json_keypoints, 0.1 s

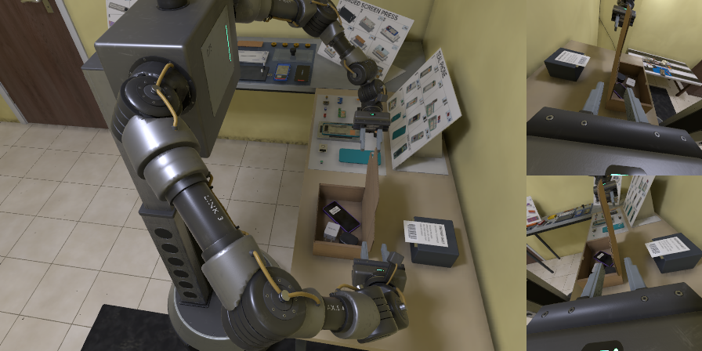R 529 -193 185, 1 94 -34, 100 -1 0, 36. L 534 179 185, -1 -94 -34, -100 1 0, 37. Base. Camera 376 -703 981, -15 67 -73, 99 16 -5
{"right": {"points": [527.8, -305.8, 226.1, 500.5, -192.8, 185.1, 556.9, -193.3, 185.0]}, "left": {"points": [534.6, 291.2, 226.7, 505.1, 178.7, 185.4, 562.4, 178.3, 185.5]}, "base": [0.0, 0.0, 0.000]}

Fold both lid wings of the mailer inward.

{"right": {"points": [526.1, -304.4, 227.0, 498.9, -191.4, 185.9, 555.3, -191.9, 185.9]}, "left": {"points": [533.2, 289.9, 227.4, 503.8, 177.5, 186.0, 561.2, 177.1, 186.1]}, "base": [-0.2, 0.0, 0.000]}
